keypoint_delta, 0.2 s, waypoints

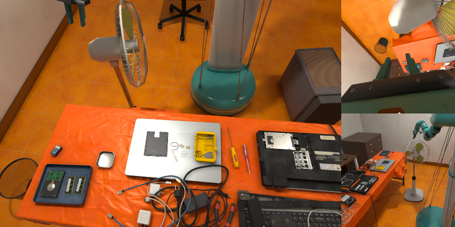R -411 525 763, -20 94 -28, 96 14 -22, 40. Camera 1610, -6 85 52, 100 6 0

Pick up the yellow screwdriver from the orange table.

R510488452495494484494493481
